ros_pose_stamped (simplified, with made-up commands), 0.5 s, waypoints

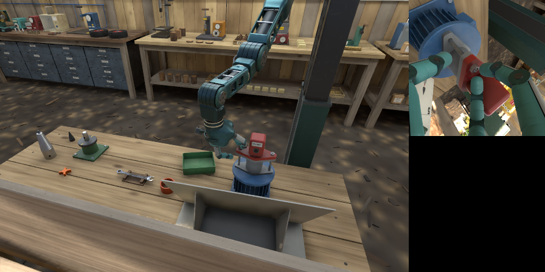R 143 431 213, -47 -51 -72, -49 -53 70, 32, tips 0 -47 153, 11 7 153, -12 7 152. Base. Camera 50 1076 692, 27 -78 -56, -95 -32 -1
pose: {position: {x: 0.1433, y: 0.4306, z: 0.2130}, orientation: {x: 0.863, y: -0.339, z: -0.138, w: 0.349}}
gripper: {position: 0.0325}
thumb: {thumb_x: 0.0000, thumb_y: -0.0467, thumb_z: 0.1527}
index: {index_x: 0.0115, index_y: 0.0066, index_z: 0.1526}
middle: {middle_x: -0.0119, middle_y: 0.0068, middle_z: 0.1525}
base: {forward: 0.0000, left: 0.0000, turn_left: 0.000}

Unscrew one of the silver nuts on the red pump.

pose: {position: {x: 0.1449, y: 0.4245, z: 0.2130}, orientation: {x: 0.683, y: -0.628, z: -0.253, w: 0.275}}
gripper: {position: 0.0323}
thumb: {thumb_x: 0.0000, thumb_y: -0.0466, thumb_z: 0.1527}
index: {index_x: 0.0113, index_y: 0.0060, index_z: 0.1523}
middle: {middle_x: -0.0116, middle_y: 0.0065, middle_z: 0.1523}
base: {forward: 0.0002, left: 0.0000, turn_left: 0.000}
